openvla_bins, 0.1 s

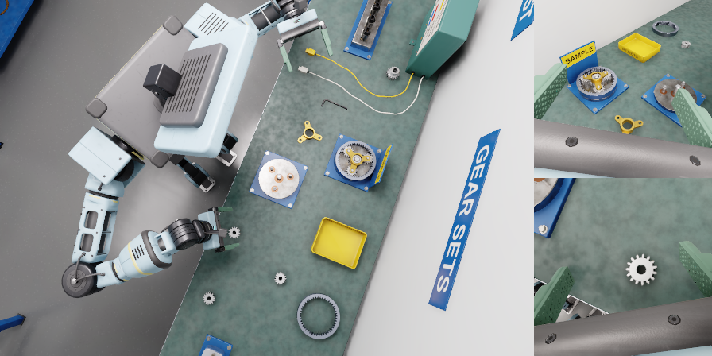R -119 165 1154, 58 2 82, 21 96 -17, 110. L 123 -340 993, 35 92 16, -93 33 16, 110. Base. Camera 2103, -1 -17 -98

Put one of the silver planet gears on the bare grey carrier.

130 133 134 128 128 128 162 128 128 128 128 128 128 255 128 128 128
